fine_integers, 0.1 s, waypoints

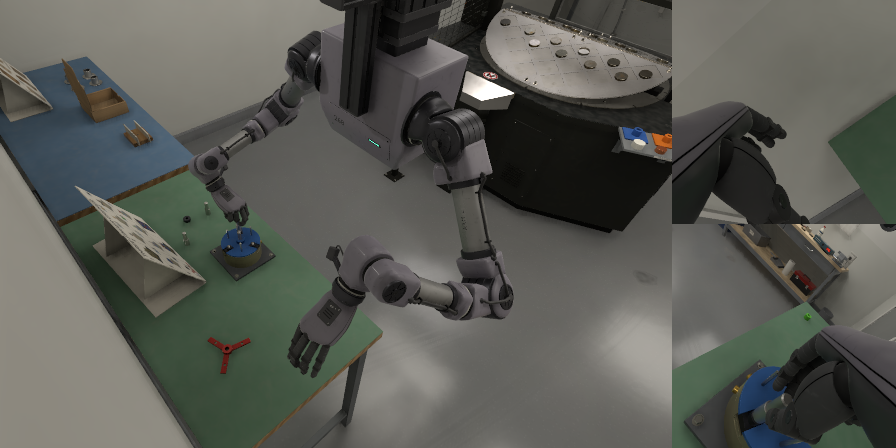R 248 -364 138, 0 3 -100, -27 96 3, 19, tips 15 30 125, 22 64 126, 5 63 125, -11 40 66, -27 38 59. L 441 269 409, 0 0 -100, -100 0 0, 96, tips 15 12 123, 26 -105 124, 5 -106 125, -16 -106 122, -40 -102 103. Base. Camera 722 572 1193, -49 -48 -72, -74 68 5
24839,-36381,13751,-4315,31023,501,1868,1517,2988,12462,2194,6370,12552,500,6343,12537,-1130,4002,6583,-2703,3755,5947,44057,26945,40935,-22208,22205,8,9600,1503,1199,12309,2592,-10543,12444,500,-10619,12530,-1612,-10633,12168,-3972,-10202,10318,0,0,0

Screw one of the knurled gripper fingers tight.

24872,-36257,13812,-7797,30493,532,1958,1499,2940,12465,2228,6370,12552,500,6407,12538,-1157,4067,6496,-2720,3755,5888,44116,26916,40932,-22217,22222,-2,9600,1499,1198,12308,2592,-10543,12444,500,-10619,12530,-1612,-10633,12168,-3972,-10202,10318,-7,15,1
